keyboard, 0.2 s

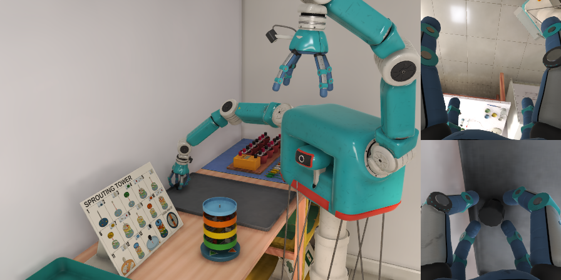R -176 887 1988, -19 98 10, 28 15 -95, 42, tips 0 -27 123, 28 0 123, 0 27 123, -28 0 123. L 210 201 989, -8 100 -4, -39 0 92, 126, tips 0 73 123, 73 0 123, 0 -73 123, -73 0 123. Base. Camera 916, -1 31 95, 100 2 0

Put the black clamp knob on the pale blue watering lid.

R> x11 thumb 0 2 0 index -2 0 0 middle 0 -1 0 ring 1 0 0
